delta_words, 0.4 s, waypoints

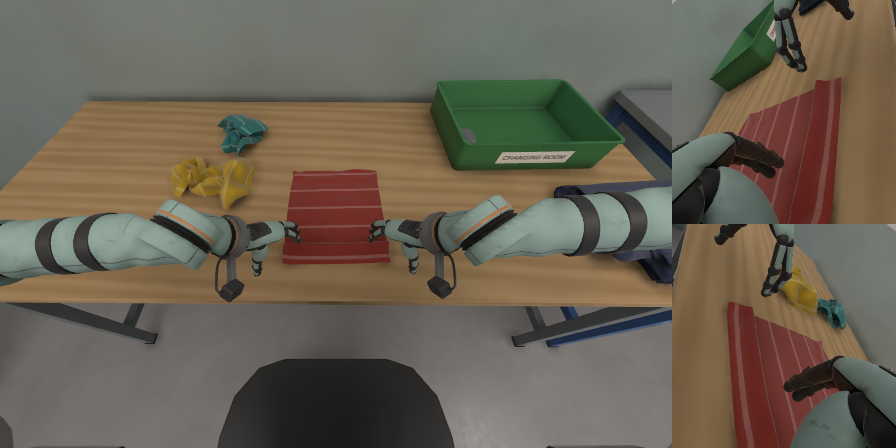R 108 442 227, 0 100 1, -72 -1 70, 81, tips 13 -10 103, 18 89 104, 4 90 105. L -112 443 223, 1 100 1, -69 1 -72, 81, tips 13 11 103, 18 -89 104, 3 -89 105. Base. Head 0 48. Camera 535, 0 83 55, 100 0 0

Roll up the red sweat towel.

R down 1 away 4 tipaway 0t500500500i500500500m500500500 L down 1 away 4 tipaway 0t501500500i500500500m500499501 B563500500 E500500
